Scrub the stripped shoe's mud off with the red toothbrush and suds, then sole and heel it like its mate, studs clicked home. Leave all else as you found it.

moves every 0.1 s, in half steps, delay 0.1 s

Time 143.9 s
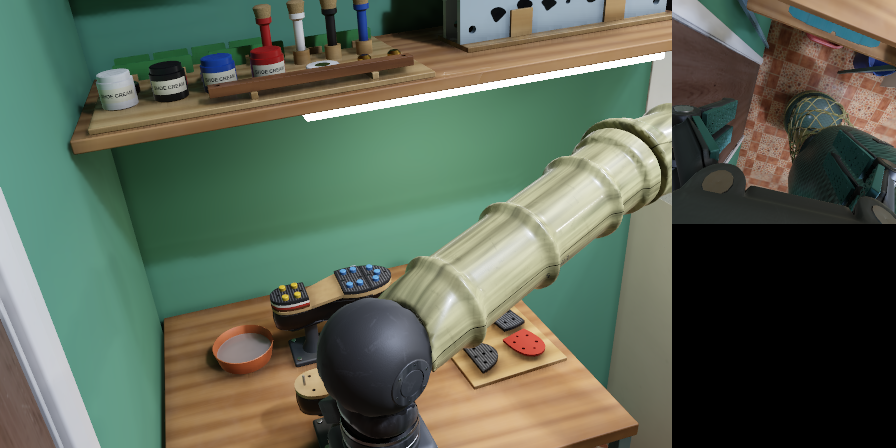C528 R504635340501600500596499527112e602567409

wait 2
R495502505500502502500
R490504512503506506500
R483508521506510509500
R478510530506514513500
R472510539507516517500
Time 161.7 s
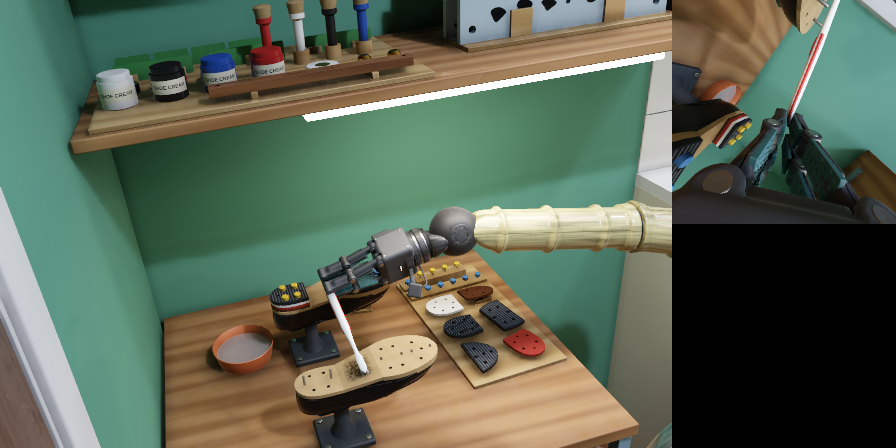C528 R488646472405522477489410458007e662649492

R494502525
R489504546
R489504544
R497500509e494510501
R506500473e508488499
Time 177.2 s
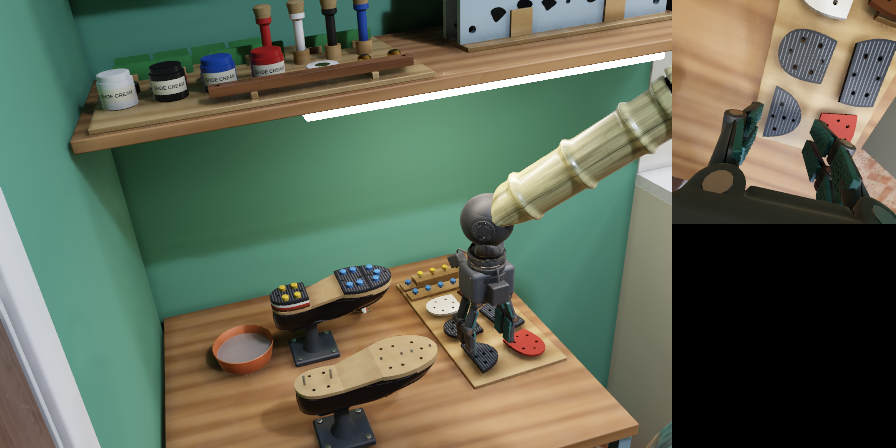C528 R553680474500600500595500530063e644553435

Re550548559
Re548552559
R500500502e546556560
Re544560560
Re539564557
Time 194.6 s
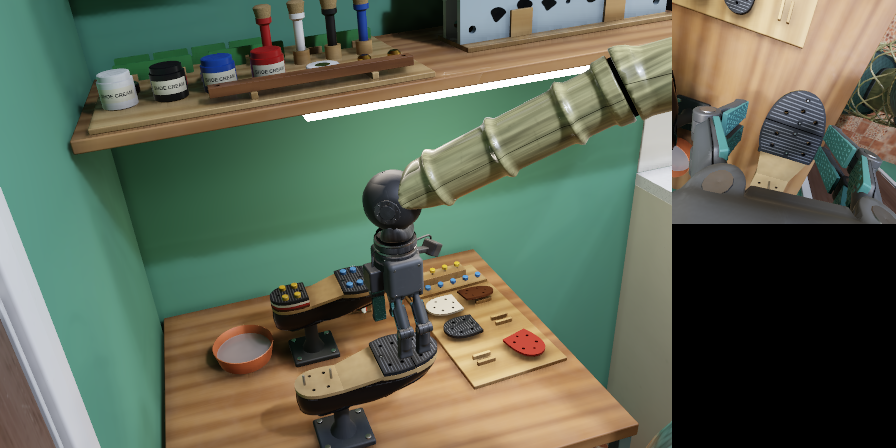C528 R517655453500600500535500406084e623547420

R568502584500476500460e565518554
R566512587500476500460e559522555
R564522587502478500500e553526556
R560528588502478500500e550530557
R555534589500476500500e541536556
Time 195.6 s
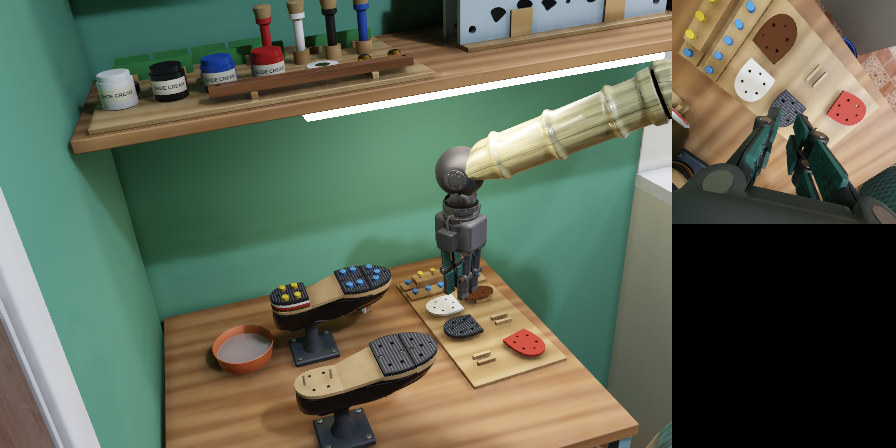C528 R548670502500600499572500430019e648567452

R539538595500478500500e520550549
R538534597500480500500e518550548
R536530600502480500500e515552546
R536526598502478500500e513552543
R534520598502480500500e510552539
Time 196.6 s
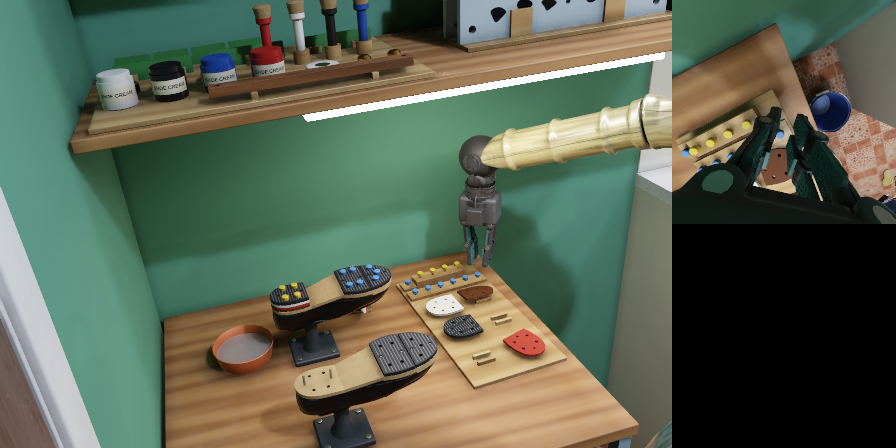C528 R565681546500600499590500457019e654590472

hold
hold
hold
hold
R496512490
R494524485
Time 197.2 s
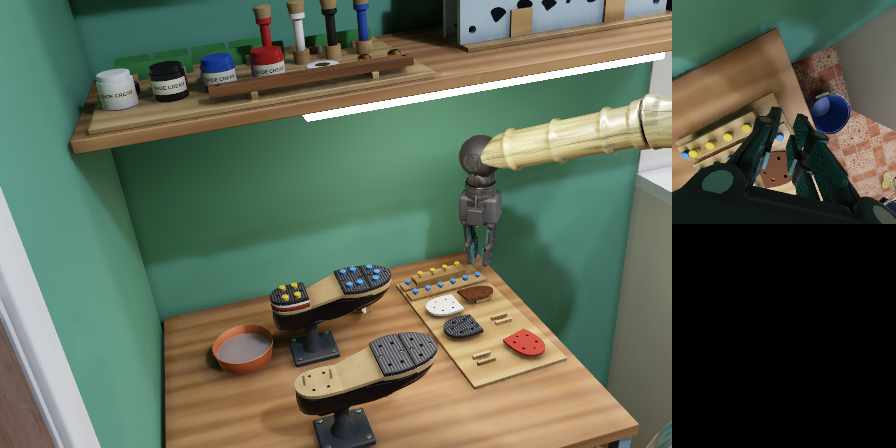C528 R565682546500600500590500457019e653590472

R494526489
R497520494e505510505
R499514496
R500508500
hold
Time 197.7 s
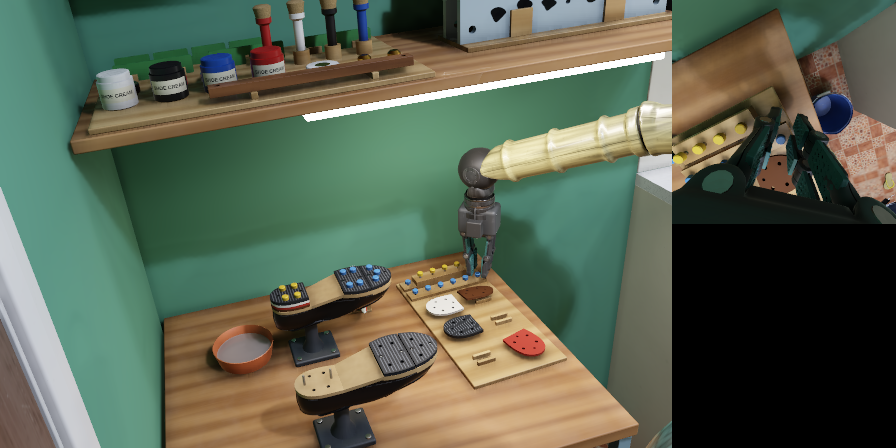C528 R564687544500600500590500457019e653592473

hold
R500500498500500500481
hold
hold
hold
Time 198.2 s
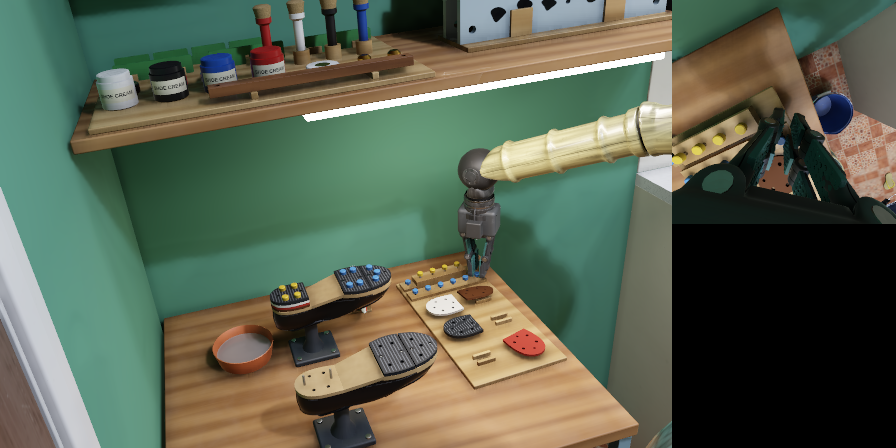C528 R564688544500600500590500457011e653592473

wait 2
R500486500
R499472494
R494468477
R487474456
R479474432498500500500e510468476
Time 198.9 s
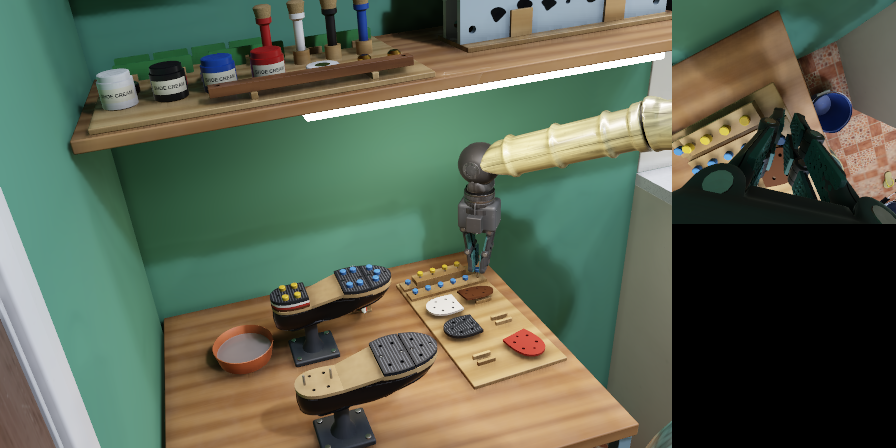C528 R563682541500600500590500457011e654587470

R475470417e512462472
R473466409e507456467
R473464407e505456465
R471464407e502458463
R471462409e498458464
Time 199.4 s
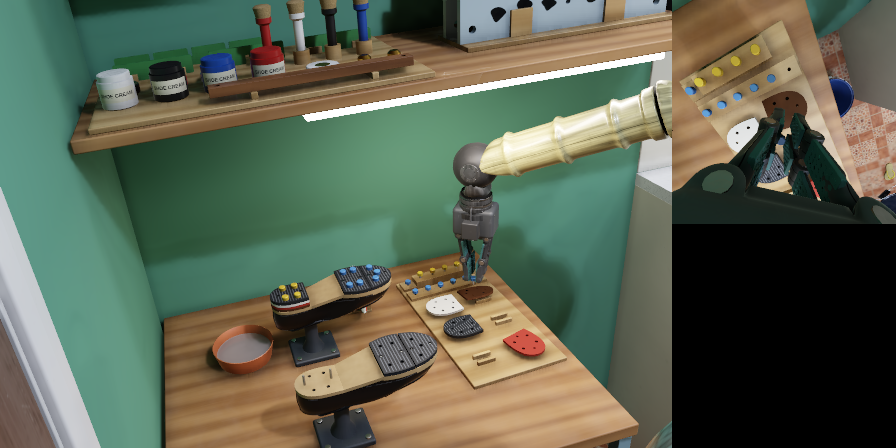C528 R557674517500600500590500457011e656575460

R469460410e496460462
R468458410e494462462
R466458412500500500500e492462463
R466456414e490464463
R464456415
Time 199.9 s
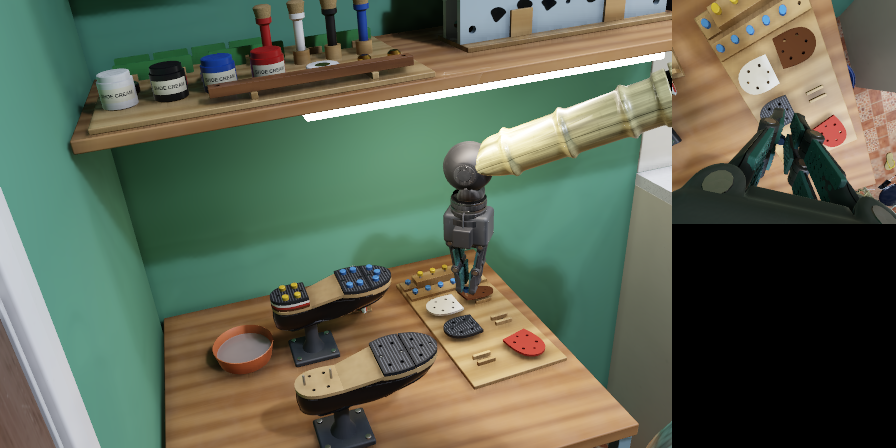C528 R548663493500600500590500457011e653564450

R463456417
R459456417
R456460416e477474467
R452466416e473478472
R449474419e465478469
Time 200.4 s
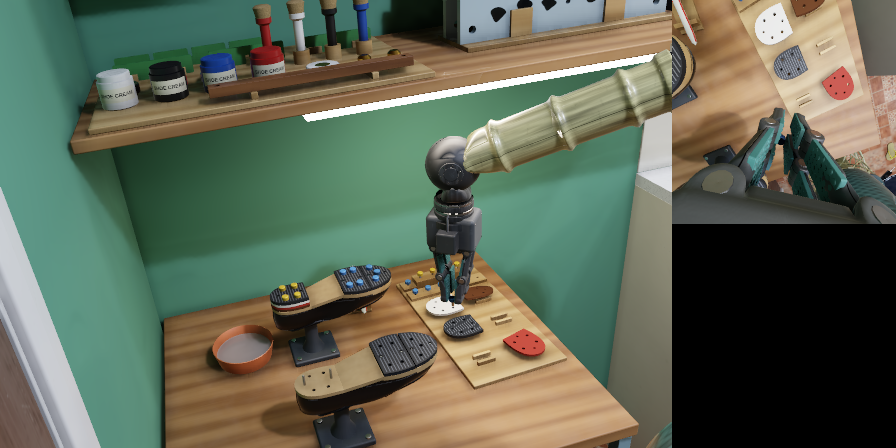C528 R537652469500600500590500457011e647556439

R445484422e457482470
R446494428e454488475
R457502446
R468506463
R483506480
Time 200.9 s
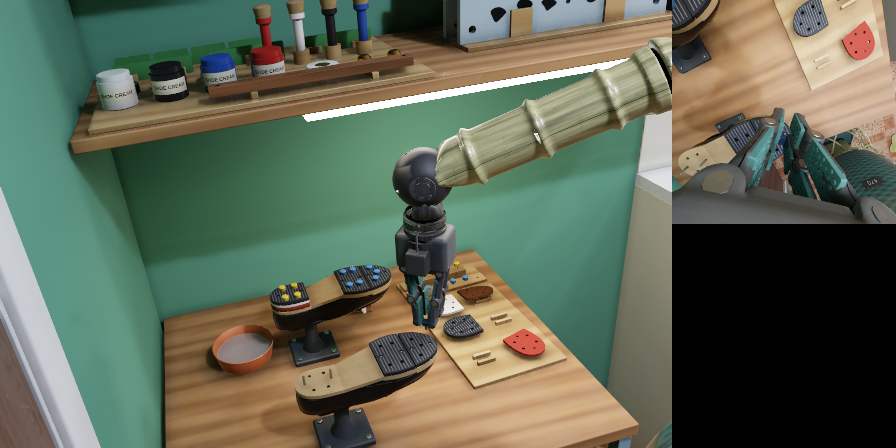C528 R524650451500600500590500457011e635552432

hold
hold
hold
R502502500
R502504500
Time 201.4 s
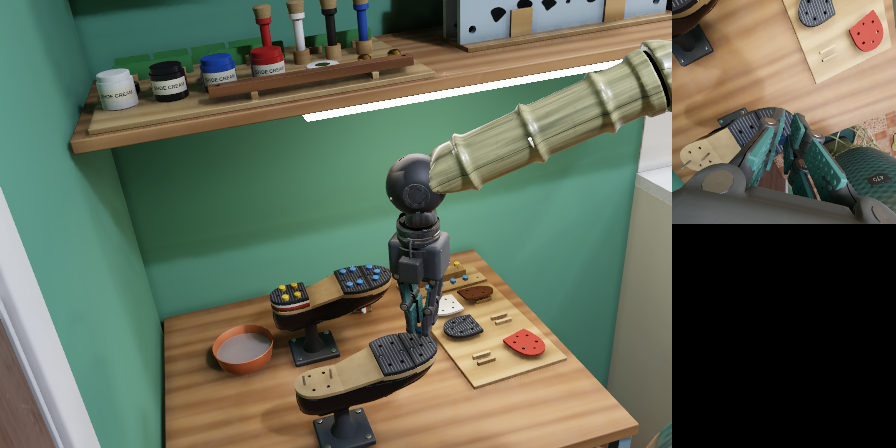C528 R523650449500600500590500457011e635552432

R502508500
R500512500
R500514500
R500514500
R500512500
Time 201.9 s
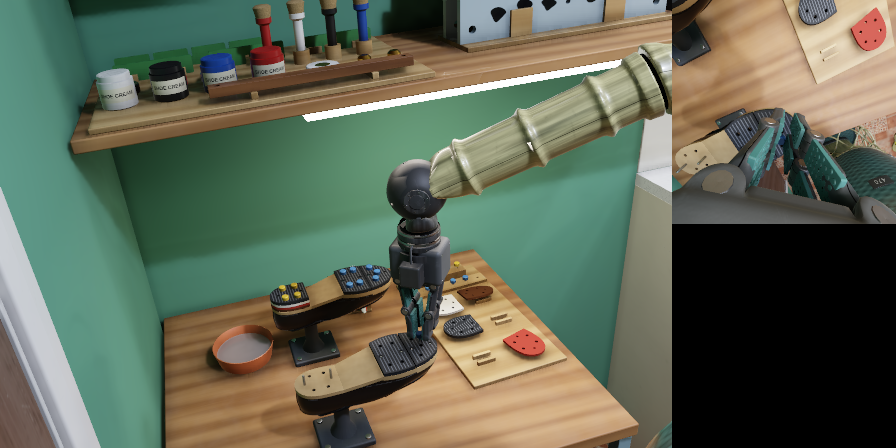C528 R523653449500600500590500457011e634552432

R500510500
hold
hold
hold
R498508500e500506510
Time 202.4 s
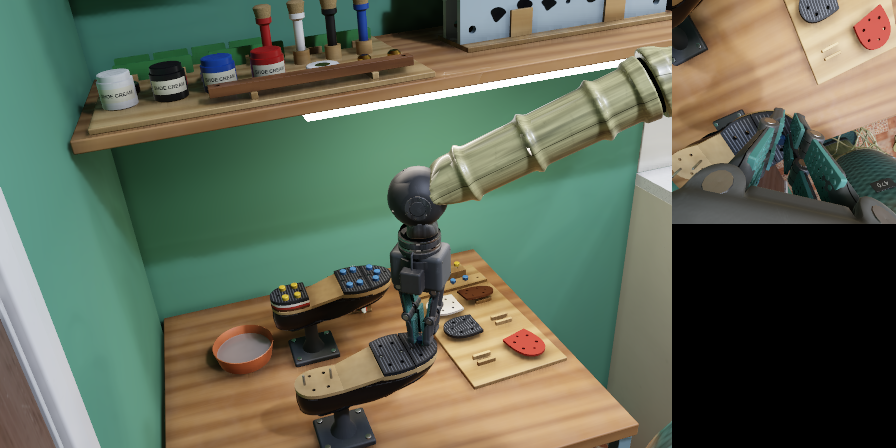C528 R523655449500600500590500457011e634552432

R498518500
R500522500
R498520498
R498520500
hold
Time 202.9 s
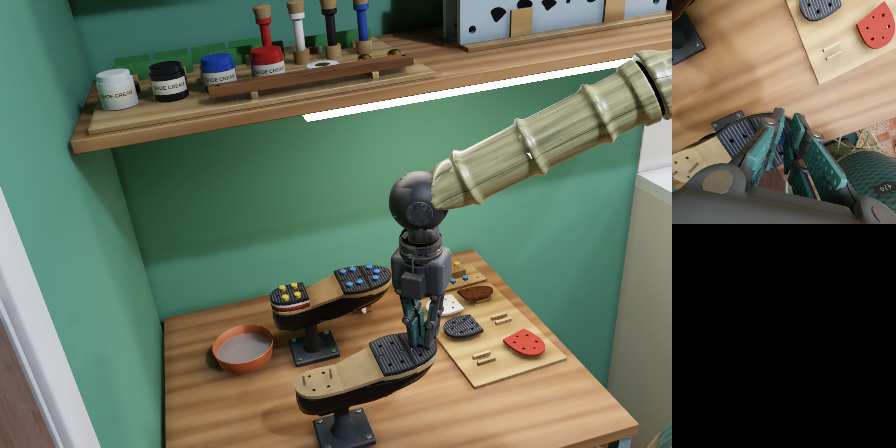C528 R523657449499600500590500457011e634553434

hold
R498508500
R498498500
R498496500
hold
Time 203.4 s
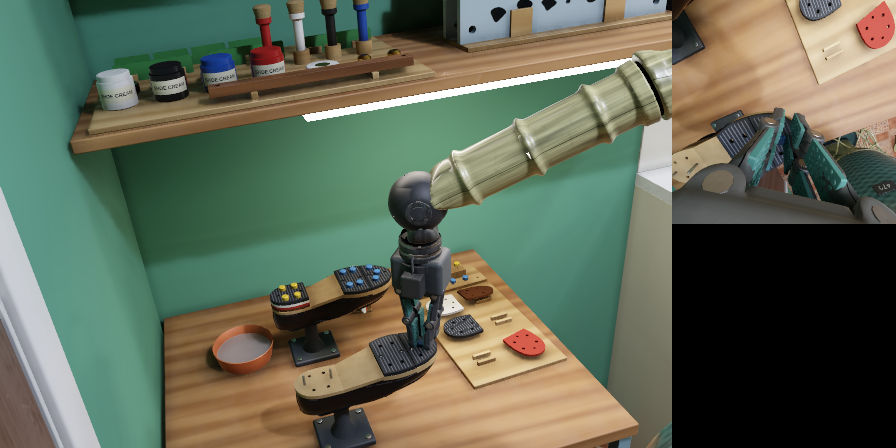C528 R523657449500600500590500457011e633553433

hold
R498496500500500502510
R498496500500500502507
hold
hold
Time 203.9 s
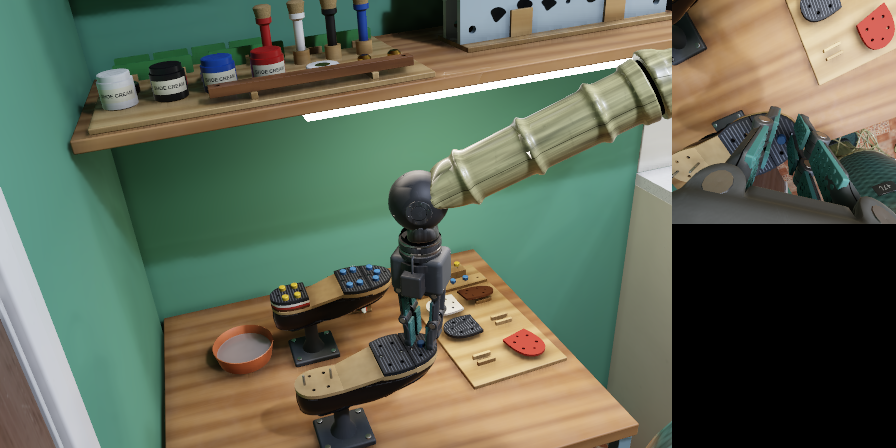C528 R523656449499600500590500457018e634553433

hold
hold
R500486502500498500500
R499474508502494500500
R502472528504488499500e514506512
R504480550506480501500e518514523
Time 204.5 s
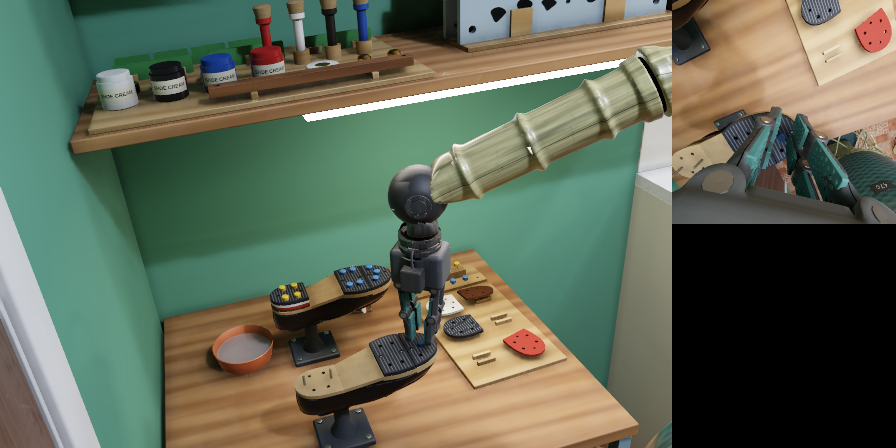C528 R523654450499600500591501459018e634552433

R507490570509472503500e519518529
R508496578512468502500e520522535
R509506580512466502500
R507516584512466502500
R507526582512466502500e514532540
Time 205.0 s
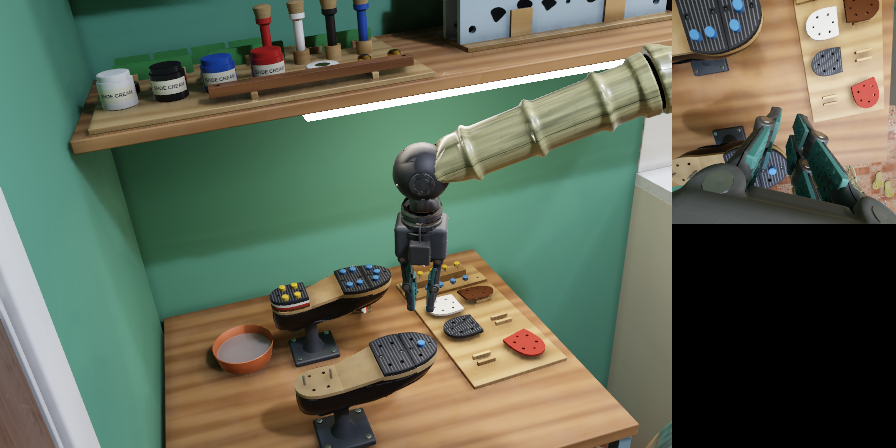C528 R525652471496599509599505488018e640559444

R506534578512466502500e515536544
R506540576512466502500e513538543
R504544574512466502500e513538543
R502546575512466502500e511540543
R502546577512466502500e511542541
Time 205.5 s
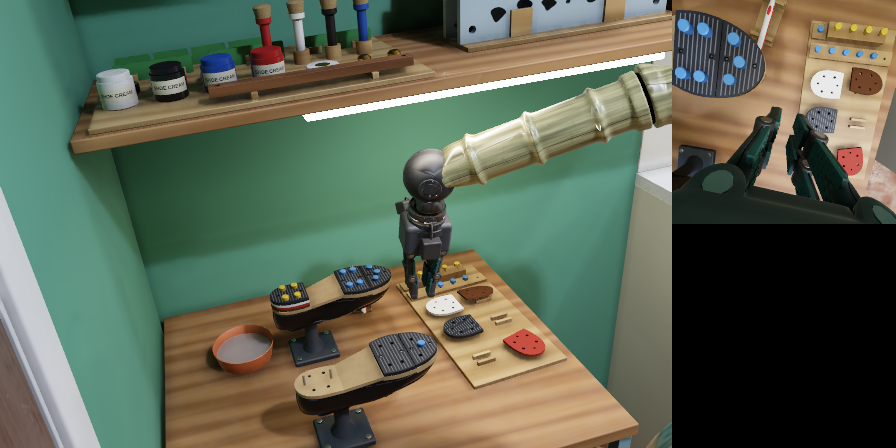C528 R526660490491598517598506517018e644568453

R498546577512466502500e511546541
R496544578512466502500e509548543
R494542580512466502500e509550543
R493540584513466504500e509552541
R493536582513466504500e508554539
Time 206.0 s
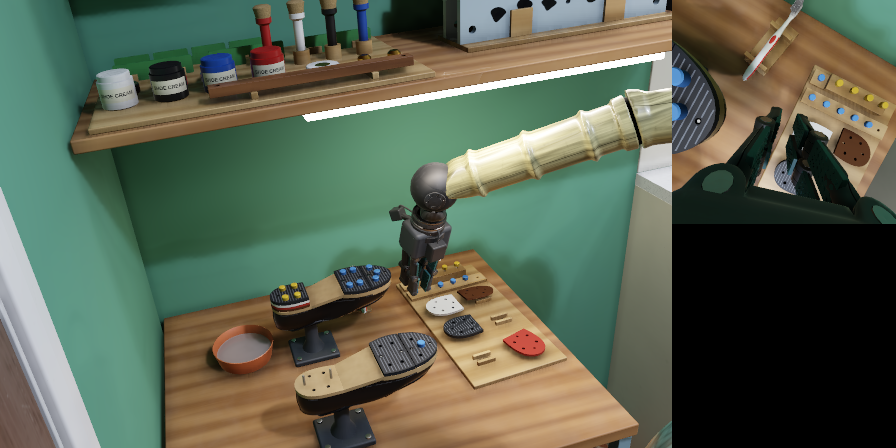C528 R526672512483596523587504549018e646581466

R492528578512468502500e506554536
R494520564511476502500
R493514546507484503500
R496504523504492501500
hold
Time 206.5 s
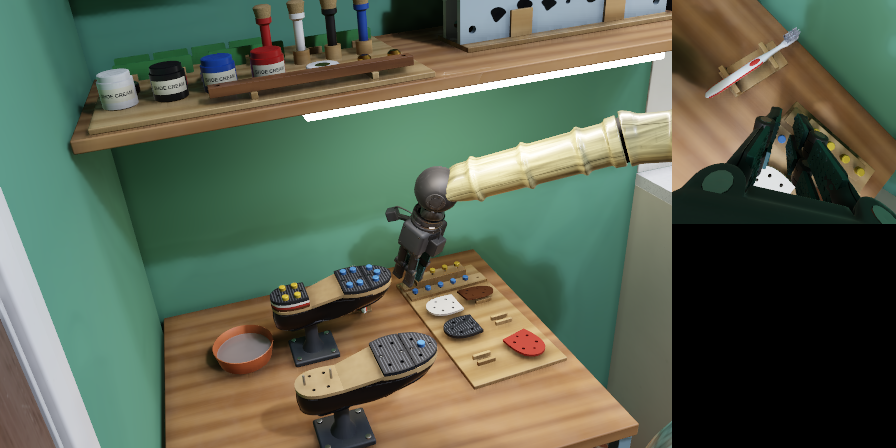C528 R524680532474593526572500570018e647594474

hold
R500500498
R500504498
R500512498
R502520498
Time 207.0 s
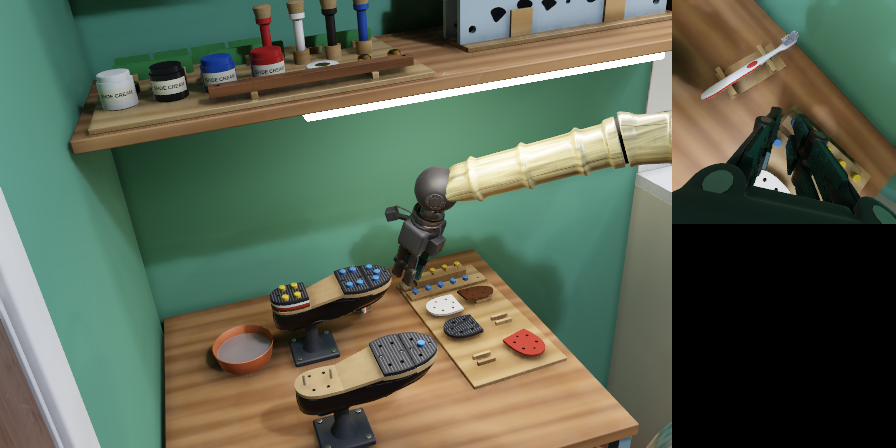C528 R524680532474593527571500570018e647594474

R502522498
R502518498
R500512498
R500508500e503510506
Re503508506
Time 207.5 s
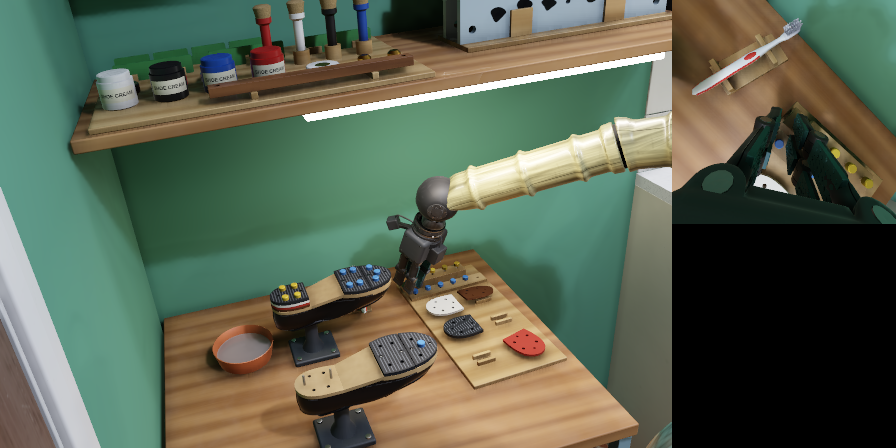C528 R524685531474593527571500570018e647596475

hold
hold
R500500498500500500482
R500500500
hold
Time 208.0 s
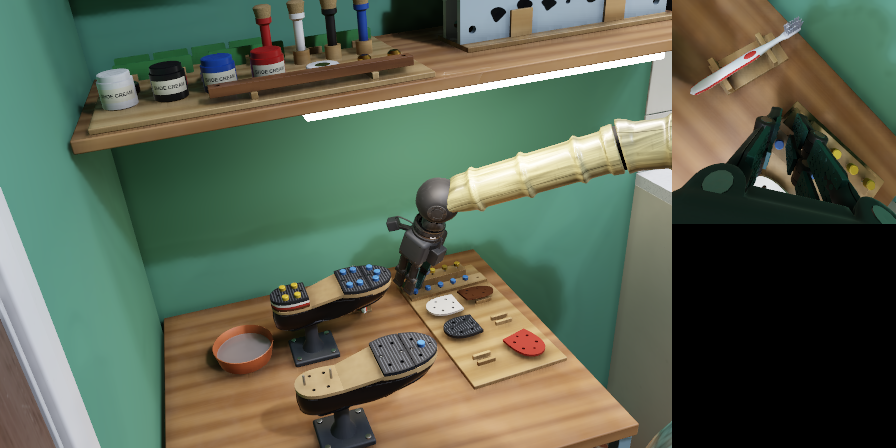C528 R524685531474593527571500570012e647596475

hold
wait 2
R500486498
R501472494
R502466477
R505468457
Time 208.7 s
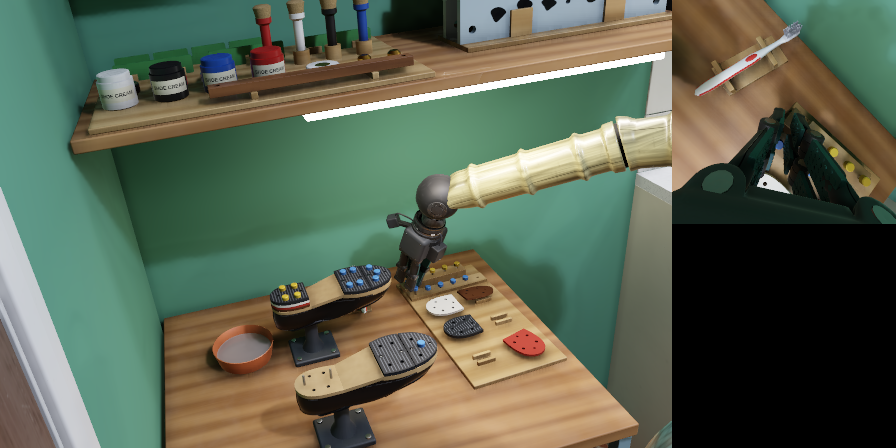C528 R525682530474593527571500570011e648593474

R508464434e523464476
R510454420e526458472
R509450414e523452466
R502448411e518452463
R498446409e512454464
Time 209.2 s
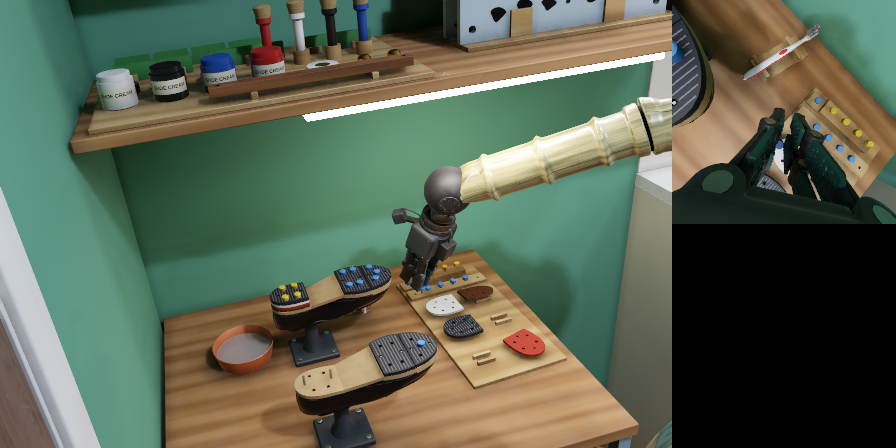C528 R527672513474593527572500570011e653583467

R496444412e510456462
R494444414e506456461
R488444413e502458461
R482446412e496460462
R480450410e490462461
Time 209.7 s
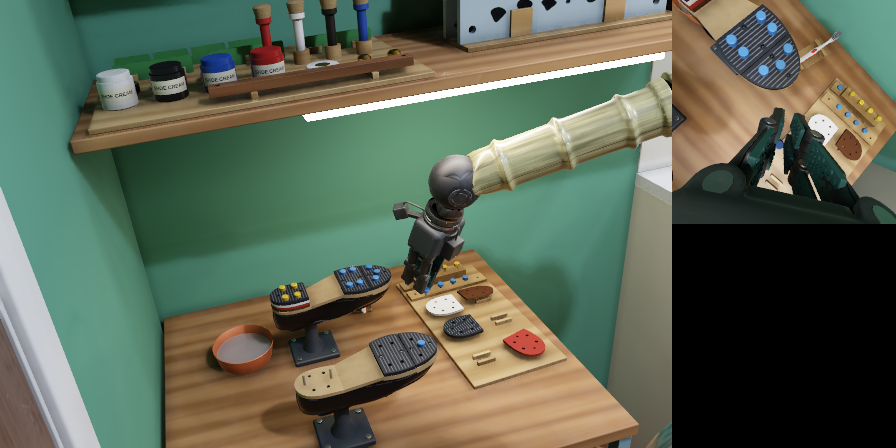C528 R525655487474593527572500570011e655568454

R475458409e484464462
R471466409
R469482410
R470494414e469474470
R475502433
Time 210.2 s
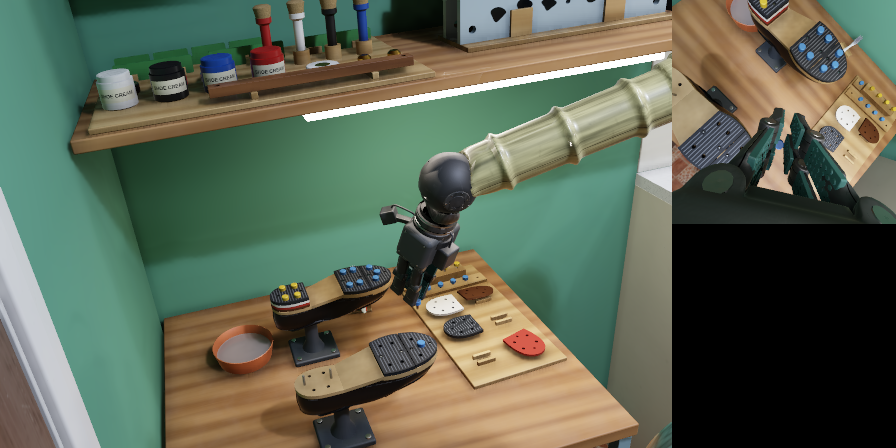C528 R518647462474593527572499570011e648559443

R485506454
R492504477
R497500492
hold
hold
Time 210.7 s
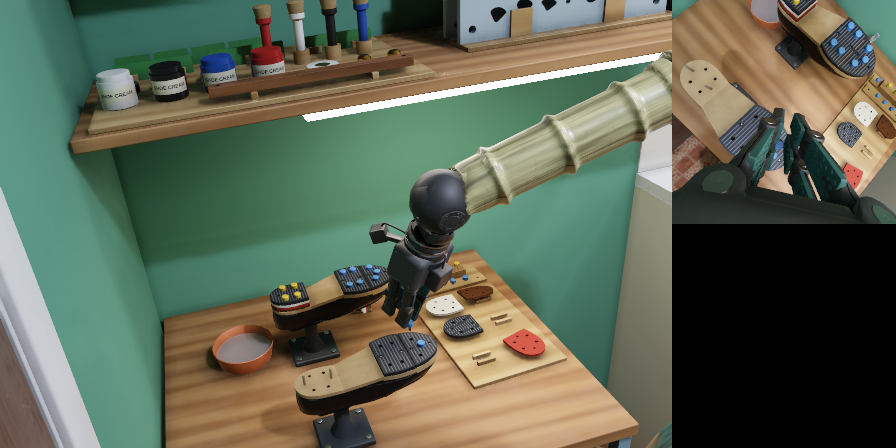C528 R515648453474593527572500570011e645557441

R502506500
R504510499
R502514500
R500514500
R500514500
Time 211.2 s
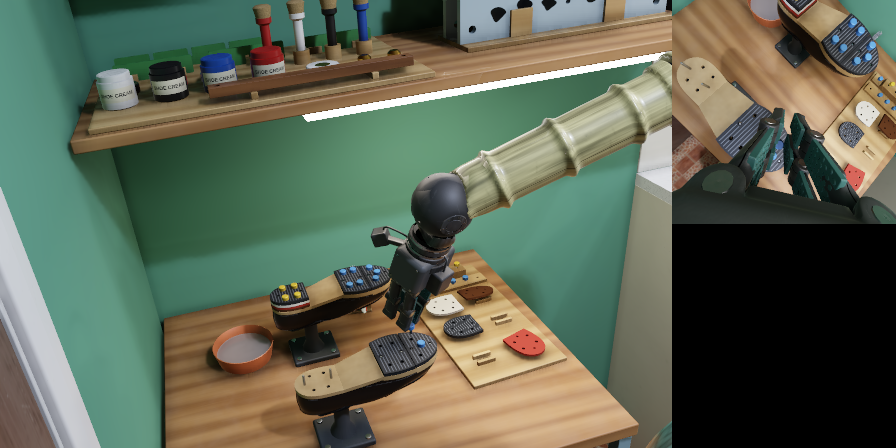C528 R516650453474593527571500570011e645557441

R500512500
R500510498
R500510498
hold
hold
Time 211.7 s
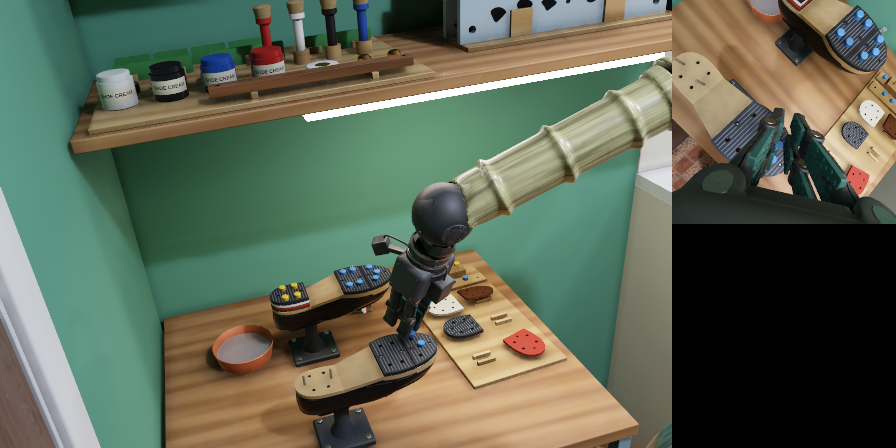C528 R516653453474593527571500570011e644557441

hold
hold
R498508500e499508508
R496516501e496508511
R496522503
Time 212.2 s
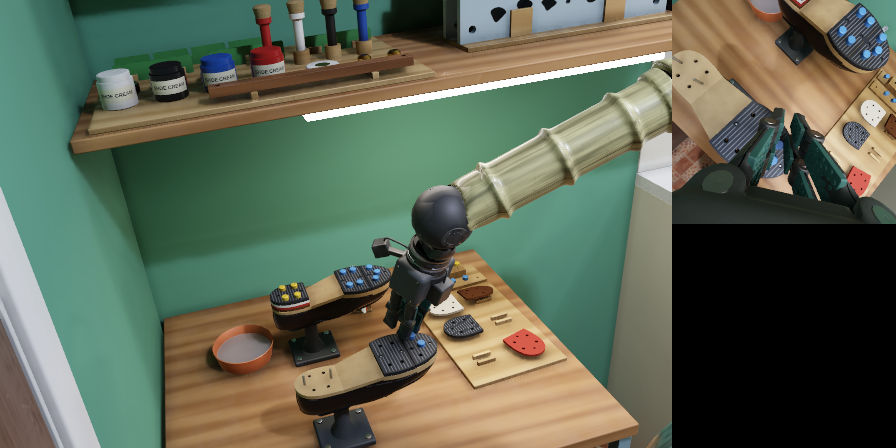C528 R515654453474593526571500570011e643558442

R496524503
hold
hold
R496510503
R498498500
R498496500
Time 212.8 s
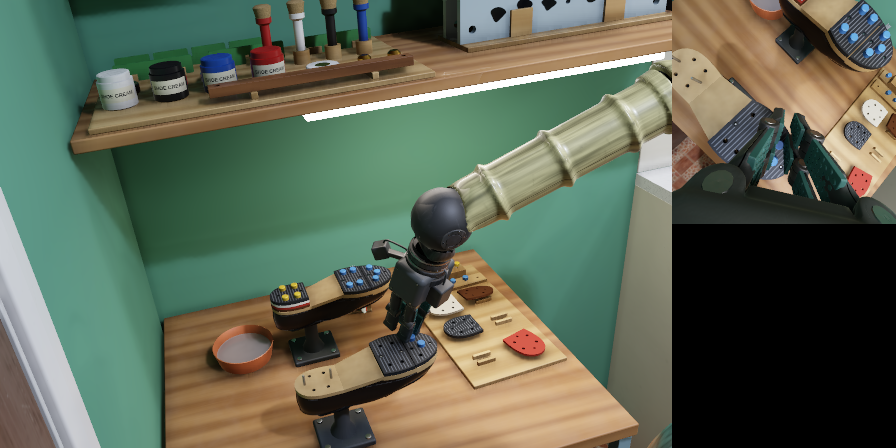C528 R516655453475593526572500570011e643558442

hold
R498494500
hold
R498494500500500502510
R498494500500500502507
hold
